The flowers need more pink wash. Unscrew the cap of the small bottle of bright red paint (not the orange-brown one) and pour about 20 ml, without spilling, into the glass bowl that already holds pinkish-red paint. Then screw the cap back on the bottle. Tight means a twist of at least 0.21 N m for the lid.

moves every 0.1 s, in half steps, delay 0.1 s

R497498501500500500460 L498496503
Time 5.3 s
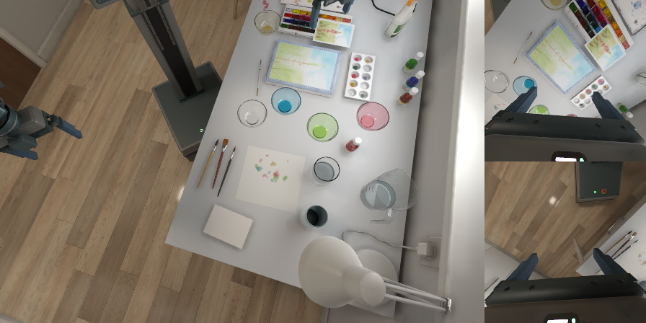C574 R375641302500600500589500545110e327516335 L561658410500600500589500545110e562592500

R497498501500520500460 L500498500498500499500
R497498501500548500460 L506498494496502500500
R499498502500584500500 L516500481488502500500
R499498502500612500460 L528500468481504501500
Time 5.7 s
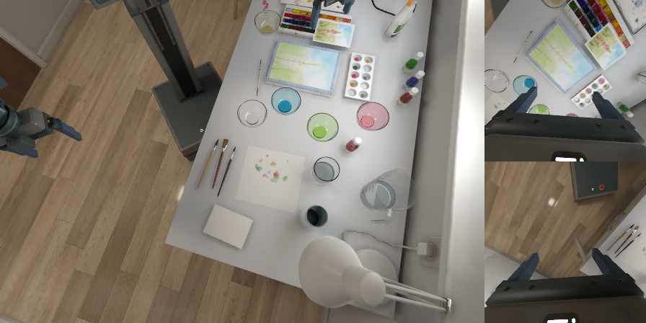C574 R375641302500600500597500526084e327516335 L562658408500600498589501545110e562594500

R499498502500630500460 L542504452473506503500
R496498502500638500470 L553508436464510502460
R496498502500642500500 L565514424458512501460
R496498502500642500500 L573518418454512499460
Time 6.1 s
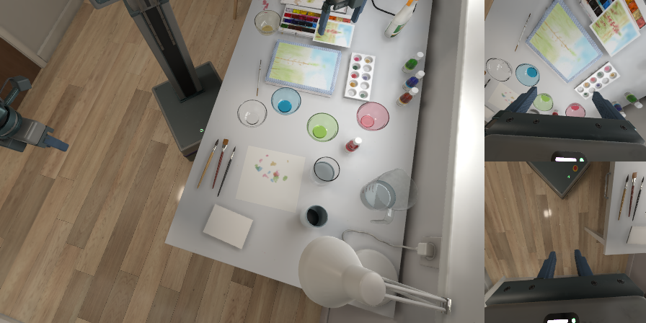C574 R375641302500600500590500456036e327516335 L570660399498598481591510540110e561602500

R499498502500644500500 L576528413454512496500
R499498502500644500500 L578538409453512493460
R499498502499644502500 L576552405452514491500
R497498501499644502500 L575564403453514489500
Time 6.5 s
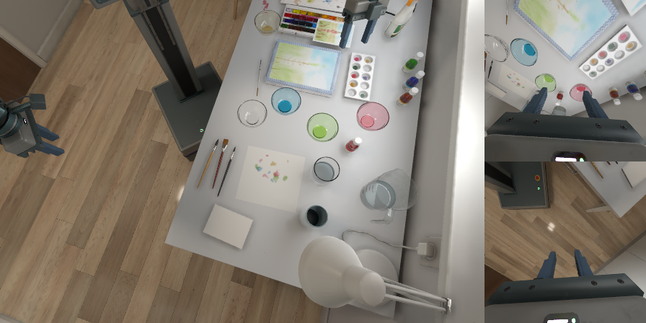C574 R375641302500600500532500405036e327516335 L582665385497590457594517530070e557623495

R497500501500644500500 L566576399456514488500
R497500501500644500500 L554586400460512486500
R497500501500644500500 L541592399463512483500
R497498501500644500500 L525594397466512483500
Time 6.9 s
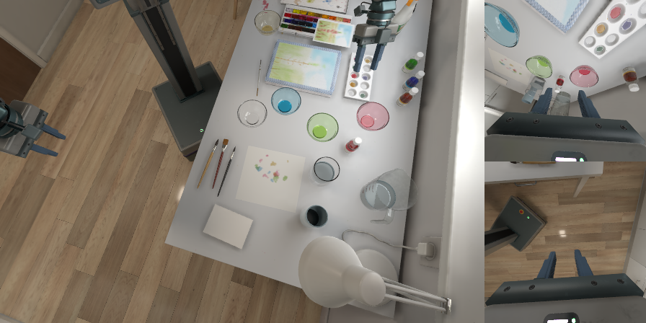C574 R375641302500600501456500410036e328516335 L592678369499578438597516519051e549645482

R496498502500644500500 L511594393470512480500
R496498502500644500500 L499590391474512480500
R496498502499644502500 L488580389476510481500
R497498501499644502500 L480568391481510482500
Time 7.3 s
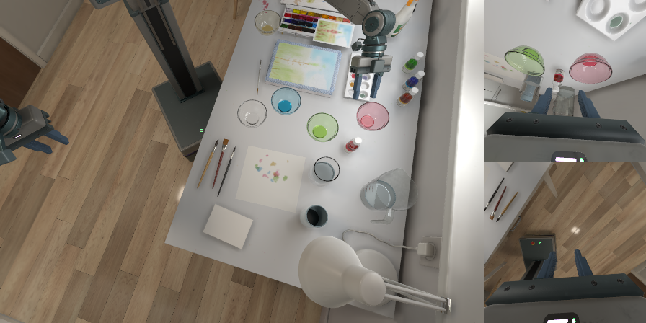C574 R375641302500600501409500459036e327516335 L594691355501569428599510511051e542656470

R497498501499644502500 L475552400484510484500
R499498502500644500500 L475538416487508486500
R498498503500636500500 L478522434490506489500
R498498503500622500500 L483512453492504493500
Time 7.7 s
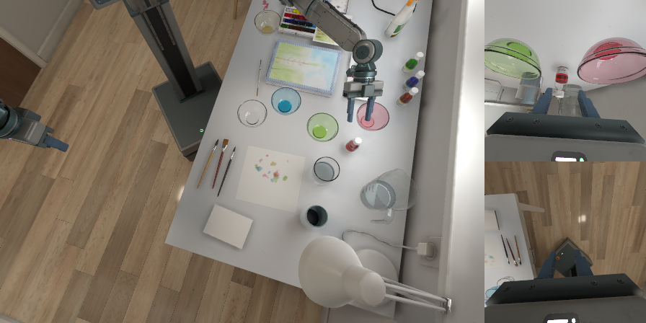C574 R375641302500600501406500535036e327516335 L591700339502562422600503505051e534665455

R498498503500592500500 L488504472496502495500
R498498503500556500500 L494500487
hold
R499498502
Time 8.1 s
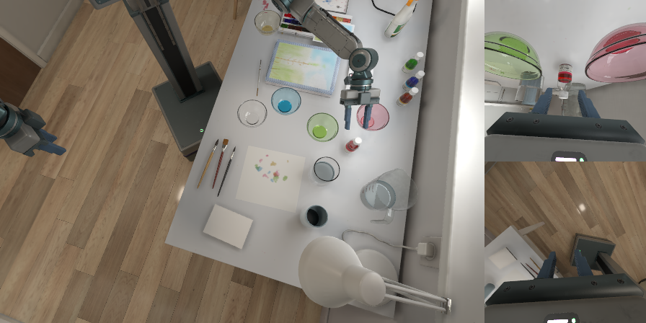C574 R375641302500600501434500575036e327516335 L589701334503560420600500504051e531667449

hold
hold
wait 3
R497496505 L498494503
hold
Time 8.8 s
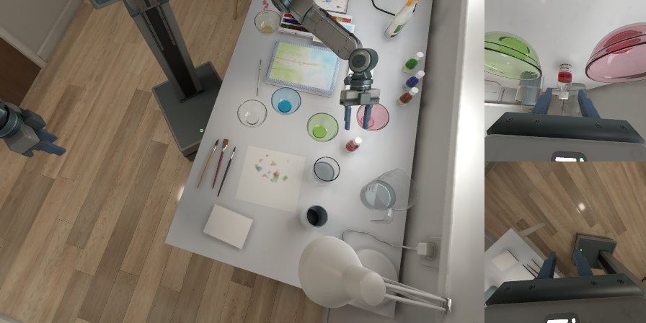C574 R375641302500600501435499576036e327516335 L589701334503560420600500504051e531667449

hold
hold
hold
L500500493
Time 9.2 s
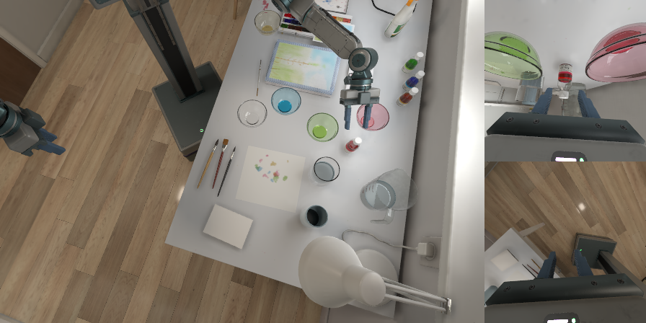C574 R375641303500600501435499576036e327516335 L589701334503560420600500504051e531667449

L498502483
L497510466
R497498501 L497518454
L497526450
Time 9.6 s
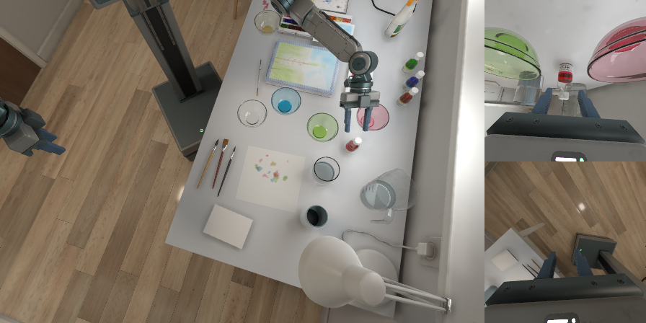C574 R375641303500600501435499576036e327516335 L589703330503560420600500504051e530667444

L498534452
L499536462
L499536474
L498528483
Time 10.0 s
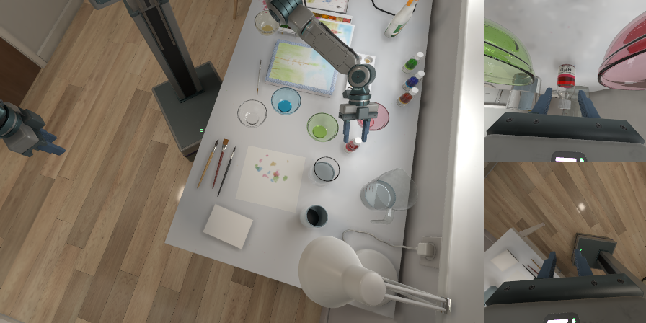C574 R375641302500600501435499576036e326517335 L589708324503560420600500504051e529666437

L499520490
hold
hold
hold
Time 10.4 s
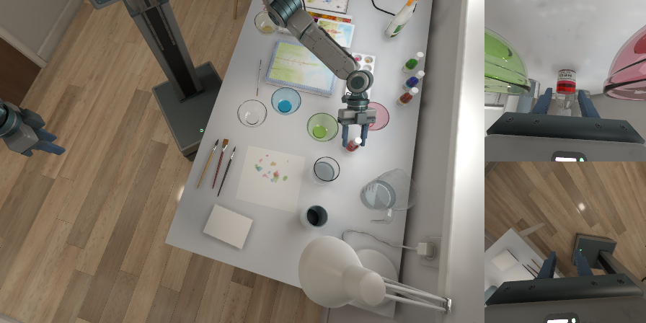C574 R375641302500600501435499576036e326517335 L589711322503560420600500504051e528666433

L499498502500500500495
hold
L499498502500500500495
L499498502500500500495
hold
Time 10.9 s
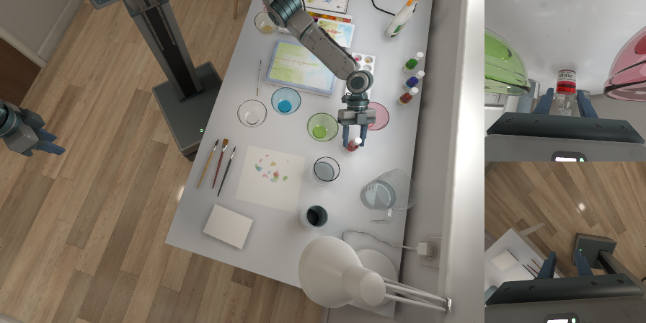C574 R375641302500600501435499576036e326517335 L589711322503560420600500504041e528666433

L499498502498500499495
hold
L499498502500500500495
hold
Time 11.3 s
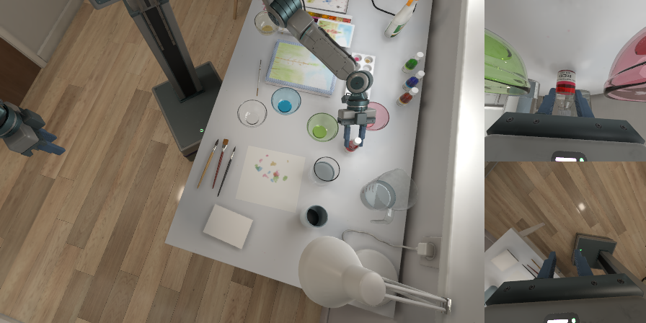C574 R375641302500600501435499576036e326517335 L589711322503560420600500504037e528666433

L499498502500500500495
L499498502500500500504
hold
hold
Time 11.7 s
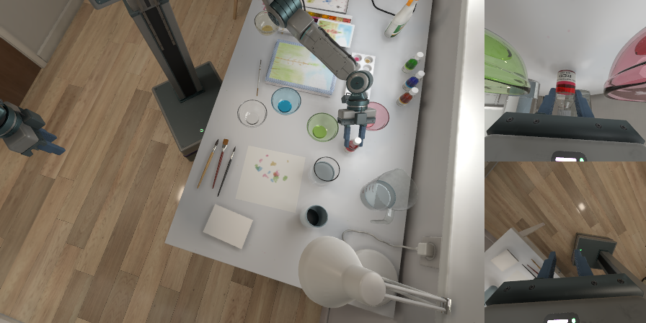C574 R375641302500600501435499576036e326517335 L589711322503560420600500504037e528666433

hold
R495498501499502497500 L499494502
R489498498497504494500 L499490502
R481496493496510486500 L499482502
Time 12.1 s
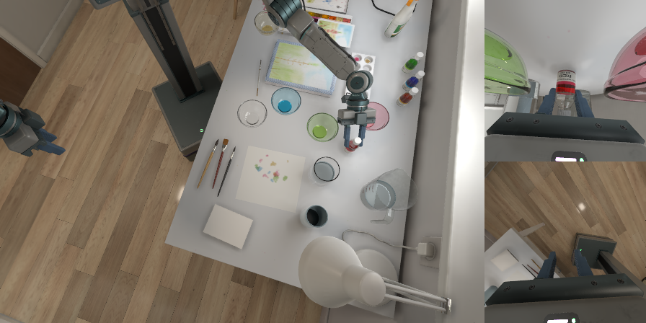C574 R374641302501600501435500576036e324518336 L589712322503560420600500504037e528666433

R472496488493514480500 L498470503
R469496482491518472500 L496460502
R471498478488520465500 L495450504
R481496473486522460500 L493442505
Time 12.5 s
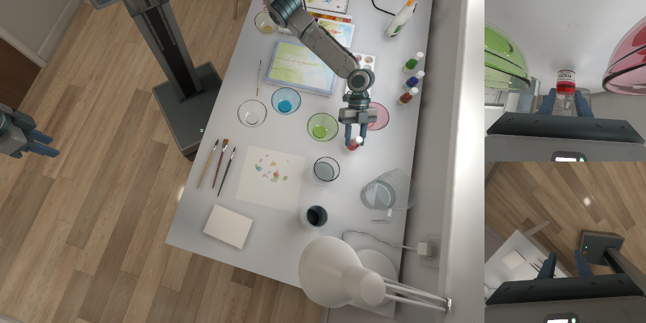C574 R371641300512599497441510580036e300532341 L589708322503561420600500504037e529666435

R493494468485522459500 L489436507
R507492467484522460500 L486438508
R515490470485518466500 L485440510
R523488469486518469500e442694531 L481444512
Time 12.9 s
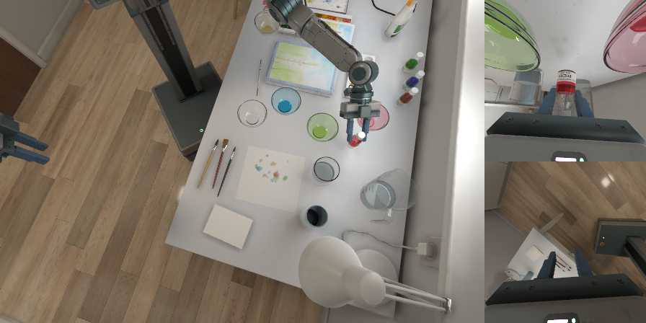C574 R370640295533594486456528585036e278564349 L587698323503560420600500504037e529666438

R529486459484520468500e468656519 L474442517
R532484445483524465500e484648516 L463438520
R527482430484528463500 L450438522
R523482416487532462500 L440444523
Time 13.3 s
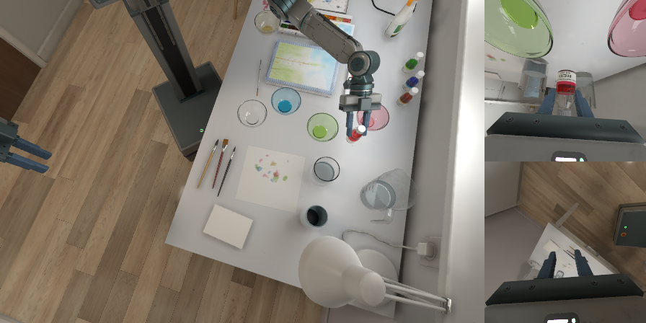C574 R374638287546585475472541586036e273589352 L583690325503561420600500504037e529667444

R520482405489536463500 L431452522
R522486399492538463500 L425462521
R526490395496538463500 L421474516
R532496394501538463500 L418482510
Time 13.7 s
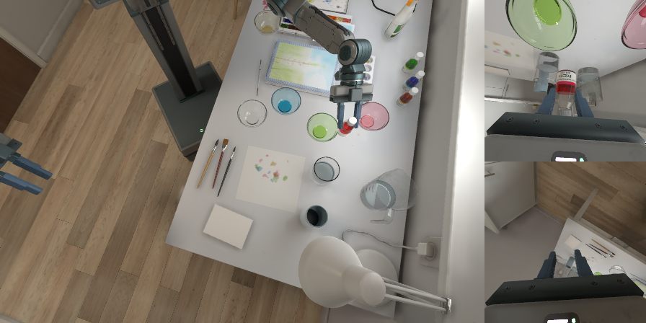C574 R377636272556573460498549587036e280618351 L572682328503560420600499504037e526670449

R539502393505538464500 L415490503
R548510394511536465500 L416496497
R560520396516534465500 L418502489502500497500
R575530400522532466500 L420508483504504493500
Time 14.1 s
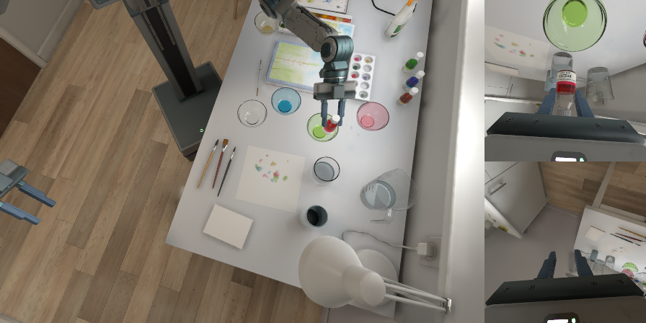C574 R383637255561563451525544586036e300642344 L559681328503561420600499504037e518675450

R592540410527530469500 L423512474507506488500
R608550422531526471500 L429512468510510483500
R622556437535522476500 L437514465513514482500
R631560454535518479500 L447514464514516480500
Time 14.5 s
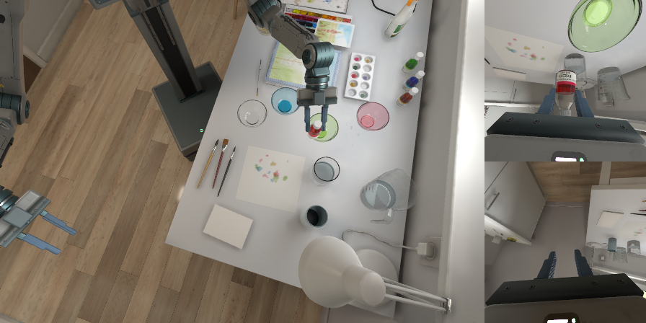C574 R398644240563559450544525586036e328656336 L547684324505564423600492500037e507680442

R635560470537512484500 L456514465514516480500
R641558485535508488500 L460514465514516480500
R642556499536504491500 L464512463514518480500
R643556509535502492500 L467512462514518480500
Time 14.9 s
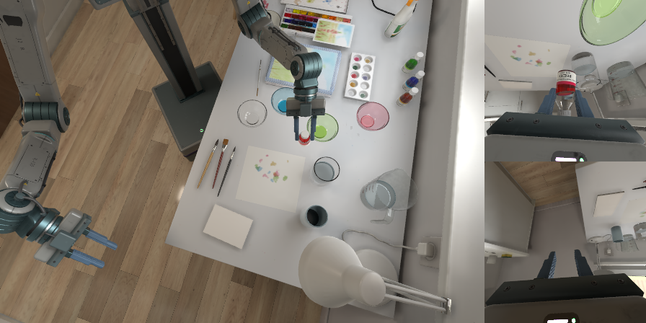C574 R419654234566563458551503586036e354659332 L539686318505569428598482490037e498680433

R643554521535500495500 L470512460515518483500
R642552530533498499500 L471512458515518483500
R643548541532496500500 L473512459515518483500
R640546549531494502500 L474512457513518482500
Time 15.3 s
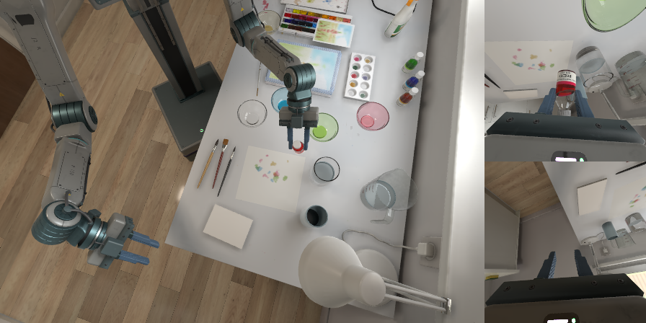C574 R442663237567568471551486585036e375658331 L535689311506574433594474479037e493679423

R638542557530492504500 L474512457515520483500
R636538565530492504500 L476510454515520483500
R633536570529490505500 L474508453515520483500
R630532578526488506500 L474508450514520485500
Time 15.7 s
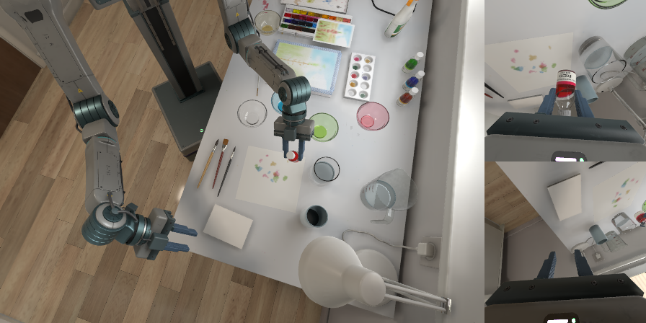C574 R464670245567573485548472583036e392655333 L531691304506579438588467467037e489676413

R629528585525488508500 L472508449514520485500
R625524591524486510500 L469506450513518486500
R621522598523486511500 L466502450511516490500
R614518601523484511500 L465500457510514492500
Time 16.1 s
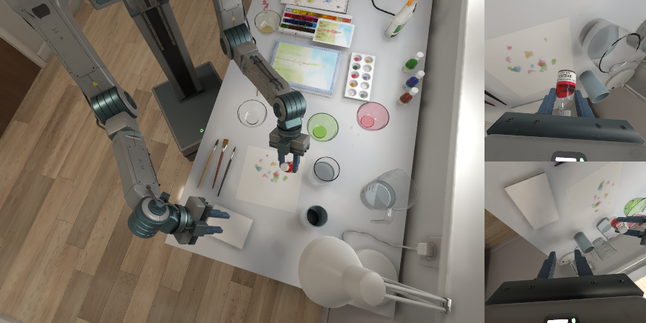C574 R482675257565576499545463582036e403651336 L527693296506582443582464456037e486673406

R607516602521484512500 L464496463507510492500
R596510598519486511500 L467496469
R580508589515488511500 L467494476502504497500
R564504577513490510500 L473494482
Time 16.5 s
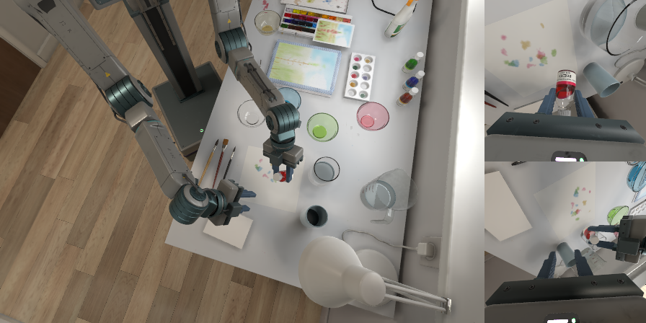C574 R499679272559579513541456580036e416646340 L522693290506584447578463450037e482669399

R546502559509492508500 L479492488
R531500541507494504500 L485492494
R516498523503496502500
R506496513
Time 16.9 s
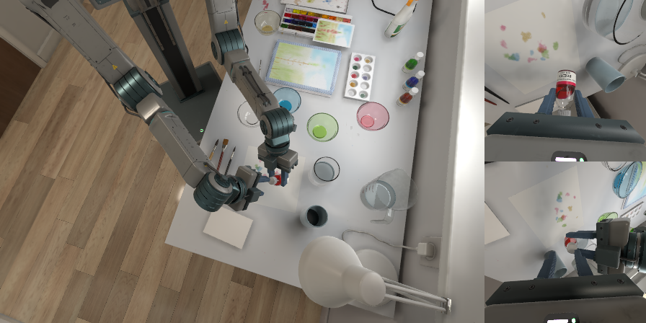C574 R508680282555581521539454580036e423643342 L519693287506585447577462449037e480668397

hold
L497496501
hold
hold
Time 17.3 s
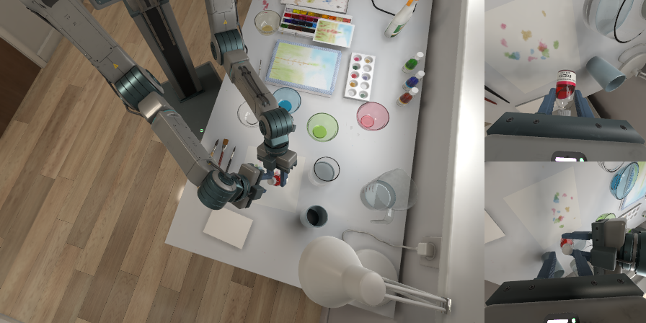C574 R509679283554581522538453580036e423642343 L518693287506585447577462449037e479668397

hold
hold
L497496501
hold
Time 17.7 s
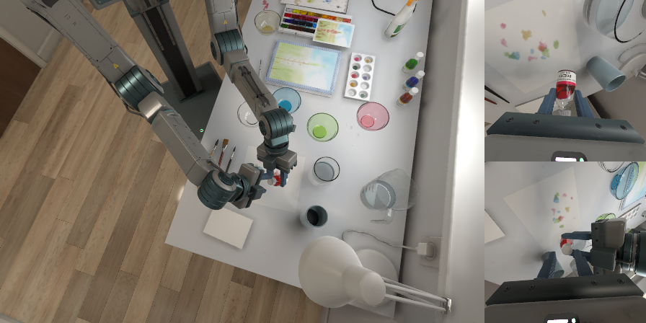C574 R510679283554581522538453580036e423642343 L518693287506585447577462449037e479668397

hold
R502502504
R506506506
R513512510
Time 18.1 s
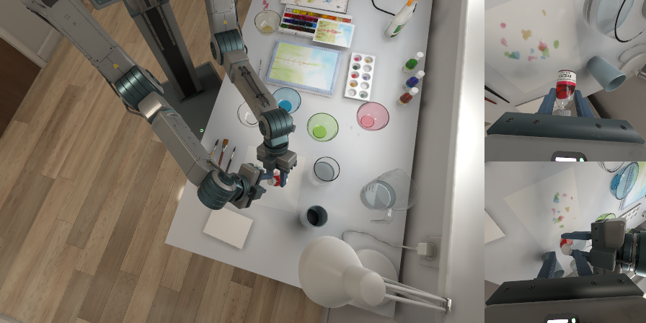C574 R510680284554581522538453580036e424642343 L518693287506585447577462449037e479668397

R518518513
R520522514
R518520513
R513516510
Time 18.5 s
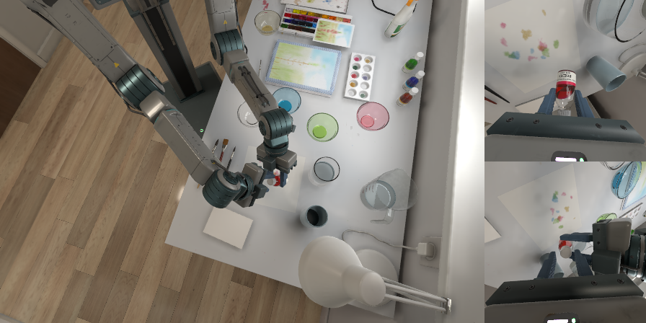C574 R513683285554581522538453580036e425641343 L518693287506585447577462449037e479668397

R508510507
R504506505
hold
hold
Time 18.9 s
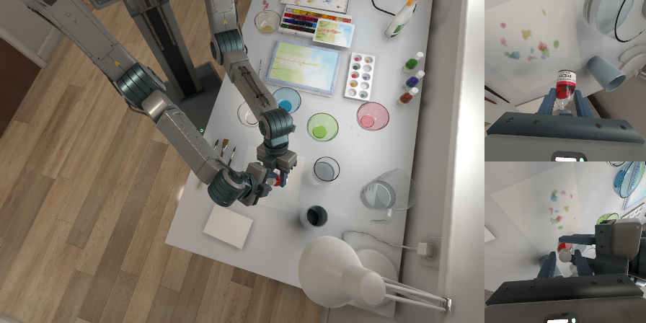C574 R514685286554581522538453580036e426640343 L518693287506585447577462449037e479668397

R499496502500500500493
hold
hold
hold
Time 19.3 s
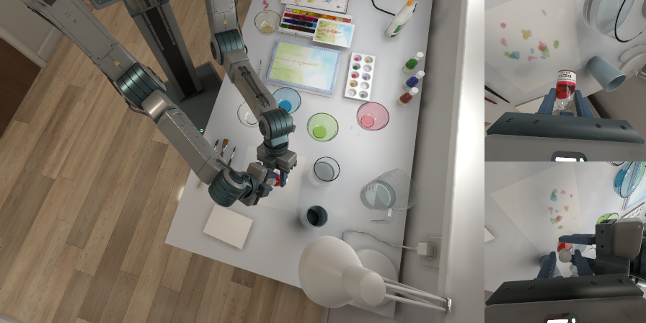C574 R515685286554581522538453580036e426640343 L518693287506585447577462449037e479668397

hold
R496496502500500500493
hold
R498498503500500500493
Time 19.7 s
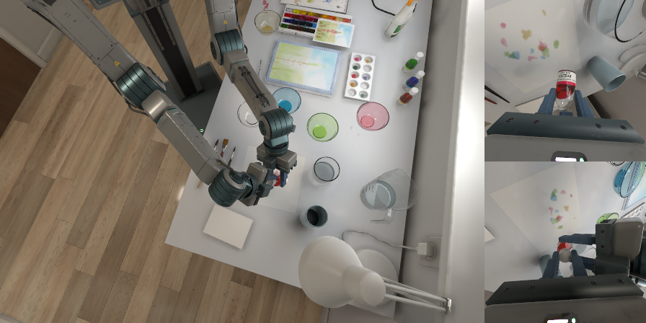C574 R515685286554581522538453580023e426640343 L518693287506585447577462449037e479668397

hold
R498498503500500500493
hold
hold
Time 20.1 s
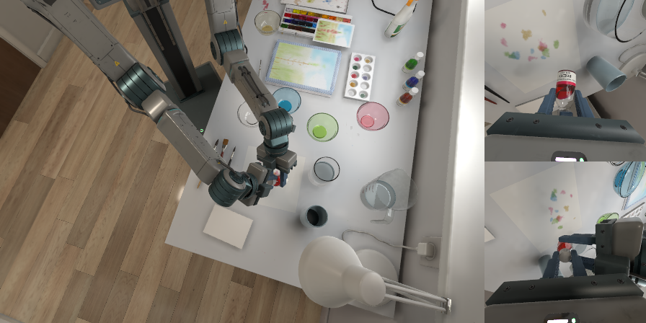C574 R515685286554581522538453579023e426640343 L518693287506585447577462449037e479668397

R498496503498496499500
R498496503487482495500
R496496502474460489500
R496496502454430480500 L499496502500502500500
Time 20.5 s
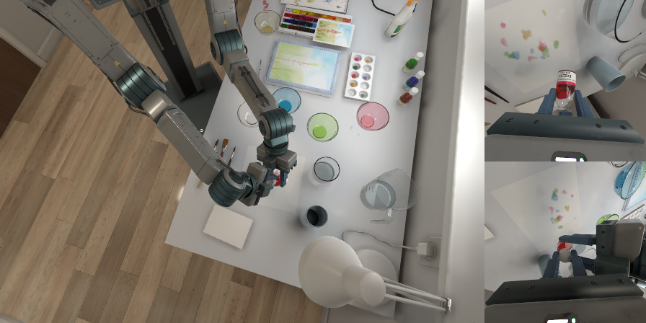C574 R515685286554581522531456584023e426640343 L518693287507584447577462449037e479668397

R496496502436406474500
R496498502425390470500
R496498502421382468500
R497496501420380467500
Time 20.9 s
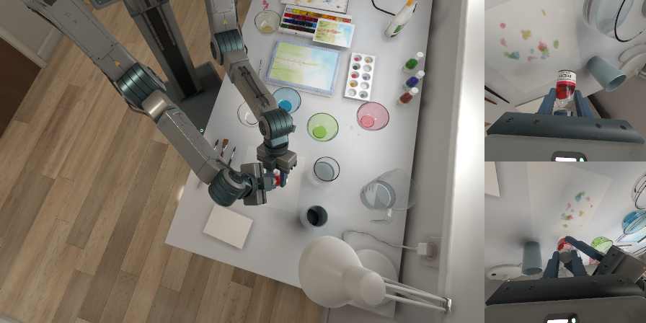C574 R515685286554581522484484597023e426640343 L518693287506585447577462448037e479668397

R497496501420380467500
R496496500420380467500
R496496500418380466500
R496496500418378466500
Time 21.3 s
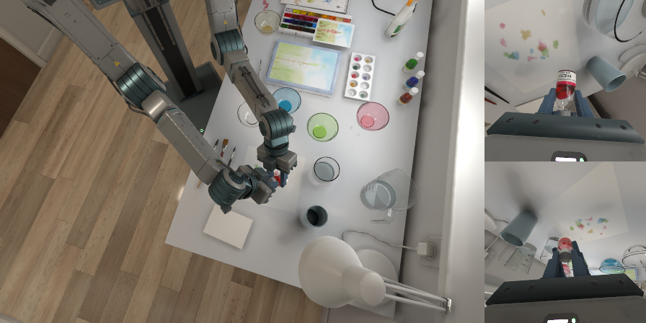C574 R514685286554581523425535556023e426640343 L518693286506585447577462449037e480667397

R497496501417378468500
R497496501417378468500
R498496499418380466500
R498496499418380466500
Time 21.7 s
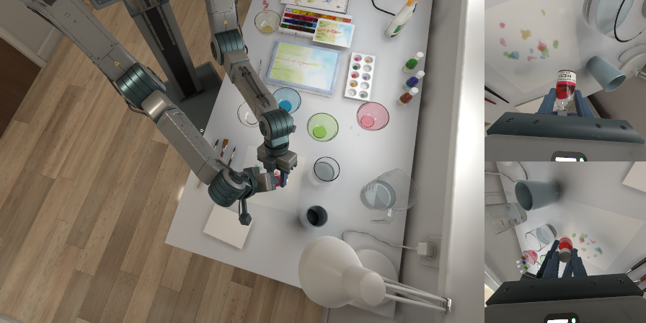C574 R514685286554581523418557490023e426640343 L518693286506585447577462449037e480667397

R498496499418380466500 L495496504
R498494499418378466500
R497494501418378466500
R499494502418378466500 L495496504
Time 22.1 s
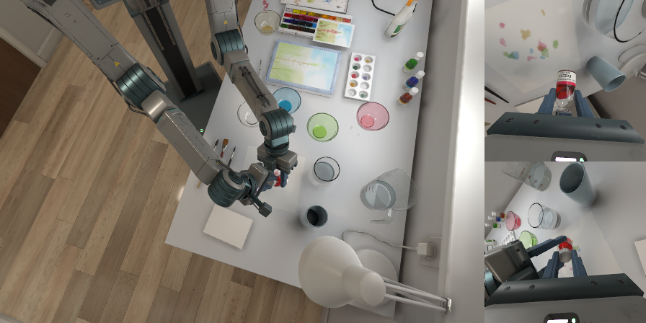C574 R514685286554581523467545417023e425640343 L519693286506585447577462449037e480667397

R499494502418380466500
R499494502418380466500
R499494502418378466500
R499494502418378466500
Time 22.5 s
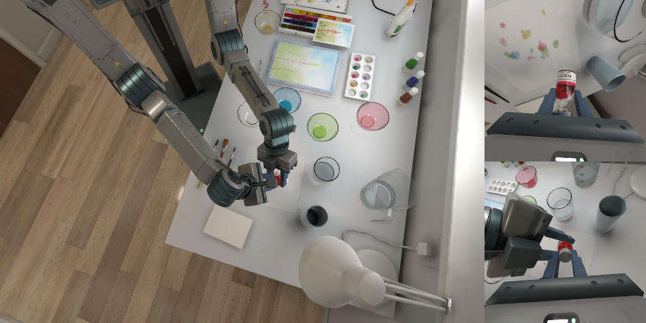C574 R514685286554581522533503406023e425641343 L518693287506584447577462449037e480668397

R499494502418378466500
R501494503418378466500
R501496503421382468500
R499496502431396471500
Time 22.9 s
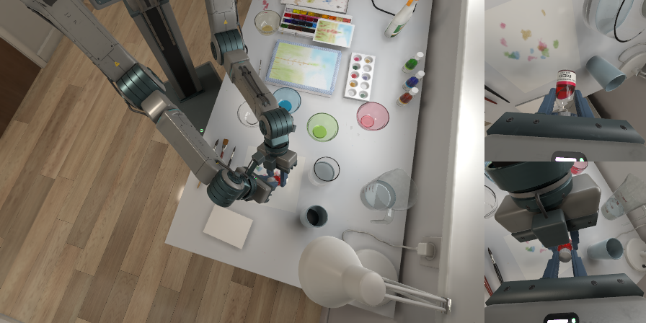C574 R514685285554581522579460454023e425640343 L518693287506584447577462449037e479668397

R499496502446418478500
R498496503464446486500
hold
R498496503
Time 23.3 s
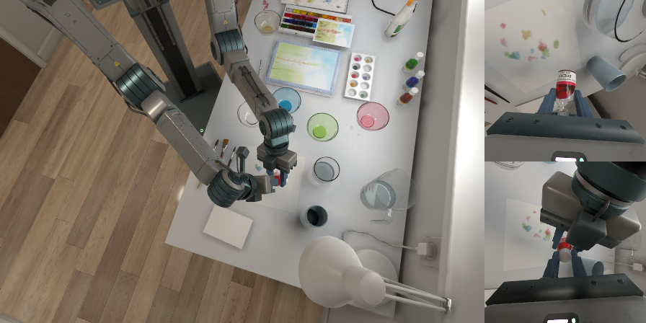C574 R514685285554581522584446495023e425640343 L518693287506585447577462448037e479668397

hold
hold
hold
R495492501
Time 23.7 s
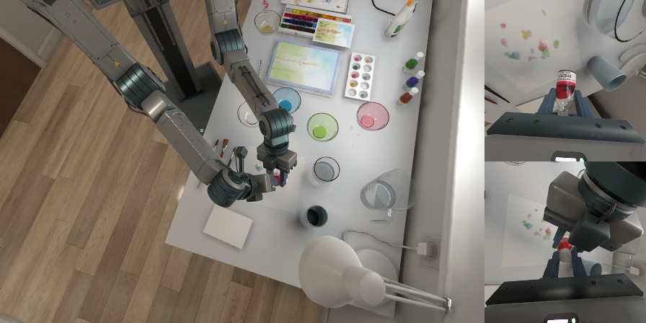C574 R514685285554581522584445497023e426640343 L518693287506584447577462448037e479668397

R491486499
R487478499
R483476497
R483476497 L506498506
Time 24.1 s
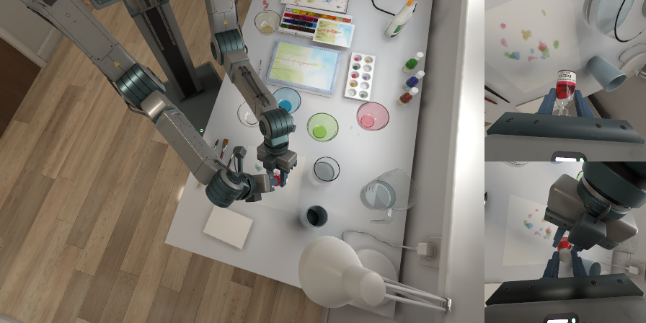C574 R513683285554581522584445497023e425641343 L518693287506584447577462448037e479668397

R485478498 L514498513
L530500529498498499500
L544500544497498498500
L556498567492494498500
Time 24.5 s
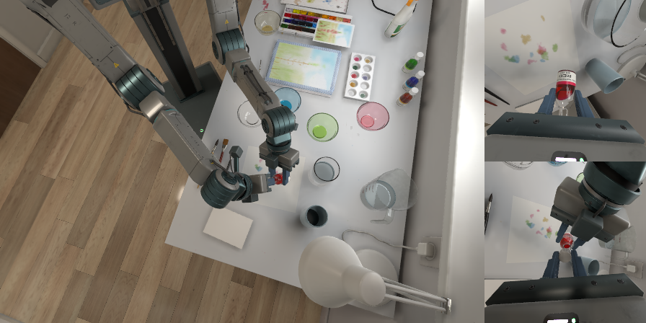C574 R511680284554581522584445497023e424641343 L522693290507584446577462449037e482669400

L565494587488492497500
L572490607483488497500
L577484619479486497500
L578480624475482495500
